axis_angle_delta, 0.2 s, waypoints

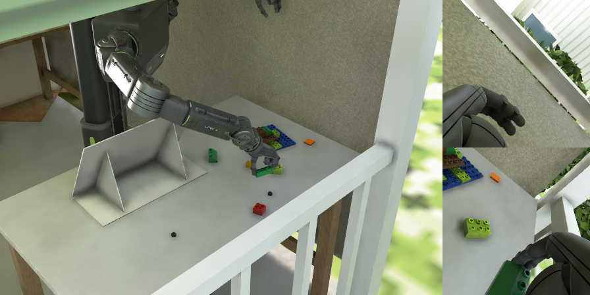R 568 -242 100, -1 -1 -100, 68 73 -1, 58, tips 13 6 105, 20 77 107, 5 76 105, -8 35 47, -18 35 43. L 469 339 414, 48 -13 -87, -83 23 -50, 37, tips 12 -15 104, 20 -65 105, 5 -64 105, -8 -34 55, -18 -32 50. Base. Camera 806 -1604 1077, -22 81 -55, 96 27 0

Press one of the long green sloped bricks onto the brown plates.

right position: -1.3 13.7 0.6; rotation: 0.74 -0.63 0.24 0.8; gripper: 4.3; thumb: 0.1 3.1 -0.6; index: -0.1 -1.1 0.1; middle: 0.0 -2.2 -0.4; ring: 0.0 0.0 0.0; little: 0.1 -0.1 0.1
left position: -0.1 0.0 0.1; gripper: 3.8; thumb: 0.0 0.0 0.0; index: 0.0 0.0 0.0; middle: 0.1 0.0 0.0; ring: 0.0 0.0 0.0; little: 0.0 0.0 0.0
base: 0.0 0.0 0.0
